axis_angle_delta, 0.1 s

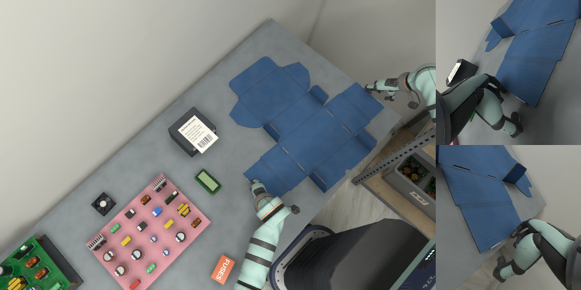R 417 -511 2, -8 -8 -99, 95 31 -10, 30, tips 13 10 91, 13 69 91, 5 37 62. L 457 72 1, -7 9 -99, -90 43 10, 29, tips 12 -10 91, 13 -68 91, 6 -36 62. Base. Camera 393 304 1096, 25 -23 -94, -69 -73 0

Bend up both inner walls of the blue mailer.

right position: -0.1 0.5 0.0; rotation: 0.20 0.03 -0.98 0.4; gripper: 3.0; thumb: 0.0 0.0 0.0; index: 0.0 0.0 0.0; middle: 0.0 0.0 0.0
left position: 0.0 -0.3 -0.1; rotation: 0.16 0.09 -0.98 0.5; gripper: 3.0; thumb: 0.0 0.0 0.0; index: -0.1 -0.1 0.2; middle: 0.0 0.0 0.0
base: 0.0 0.0 0.0
